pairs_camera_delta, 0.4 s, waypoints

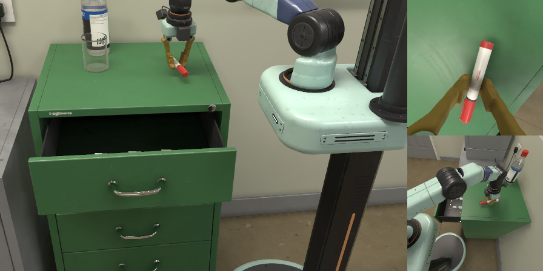R -75 -207 1264, -8 81 58, 91 -17 37, 15. Camera 702, 5 -85 -53

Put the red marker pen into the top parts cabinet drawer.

position x=-2 y=-15 z=-28 rotation rx=-0.2 ry=+0.1 rz=-0.1 grip=-15
